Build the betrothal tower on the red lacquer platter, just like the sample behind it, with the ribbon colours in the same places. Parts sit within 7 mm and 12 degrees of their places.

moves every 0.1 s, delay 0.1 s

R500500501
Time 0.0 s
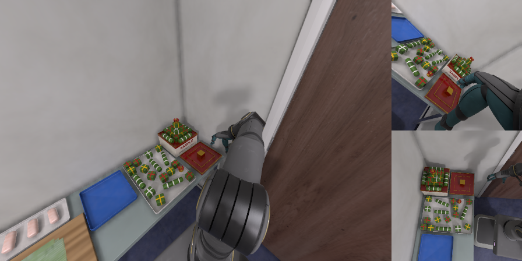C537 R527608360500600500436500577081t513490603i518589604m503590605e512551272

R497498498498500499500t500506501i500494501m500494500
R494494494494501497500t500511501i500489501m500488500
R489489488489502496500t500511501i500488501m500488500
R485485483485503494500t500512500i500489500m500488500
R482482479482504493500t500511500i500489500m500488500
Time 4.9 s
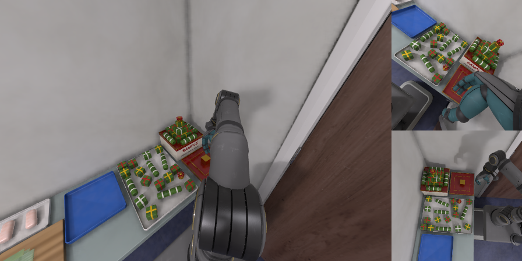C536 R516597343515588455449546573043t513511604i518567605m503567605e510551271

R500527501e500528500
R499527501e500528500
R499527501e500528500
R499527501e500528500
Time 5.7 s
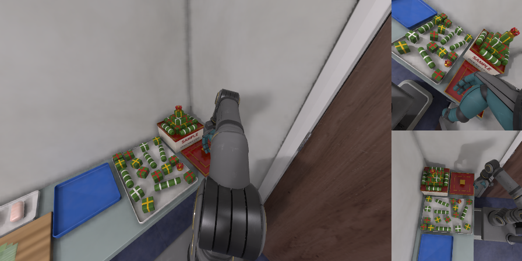C537 R519599343515588455449546572043t513511604i518567605m503567605e514555271

hold
hold
R500501501
hold
hold
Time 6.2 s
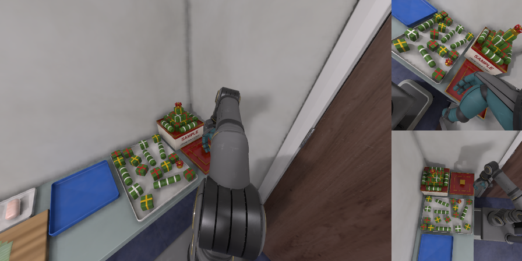C537 R513593339515588455449546573043t513511604i518567605m503567605e508550267

R489506502501501500500t500502500i500499500
R478512503503502500500t500506500i500496500m500498500
R463521503505504500500t500501500i500499500
R453527503507505500500
R447531500508506501500
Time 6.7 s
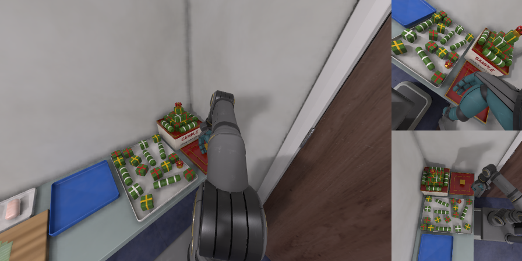C537 R505597340514589457452544576038t513514604i518565605m503566605e507550263

R445532497509506501500
R445533493509507500500
R445533490509507500500
R445533487509507500500
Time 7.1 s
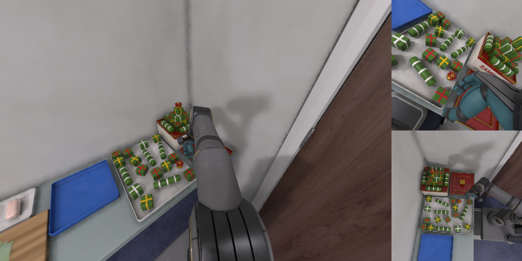C537 R489607339511593464456537582040t513513604i518565605m504565605e506551258

R448531484509506500500
R455527484508505500500
R465521486506504500500
R478514491504503500500e495504491
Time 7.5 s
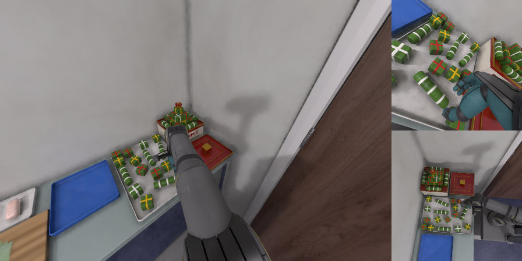C537 R470618334510596474463528589040t513513604i518565605m504565605e505553252

hold
hold
hold
hold
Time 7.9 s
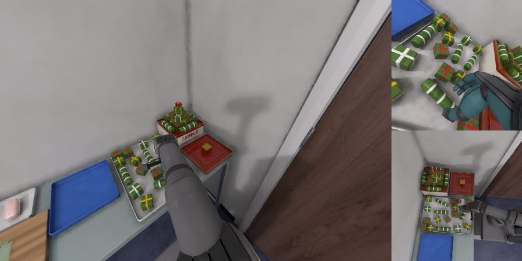C537 R466621333509597476465526590040t513513604i518565605m504565605e504554251

R500512501
R500525501
R500534500
R500533500
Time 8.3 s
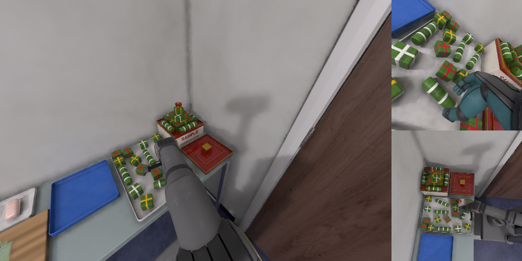C537 R466627333509597476465526590040t513513604i518565605m504565605e504553253

R500523500
hold
hold
hold
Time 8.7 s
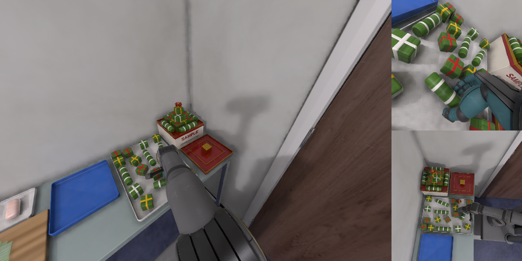C537 R466632332509597476465526590040t513513604i518565605m504565605e504552254

hold
Rt500503500i500497500m500498500
Rt500508500i500492500m500492500
Rt500512500i500488500m500489500
Rt500511500i500490500m500490500
Rt500501500i500499500m500501500
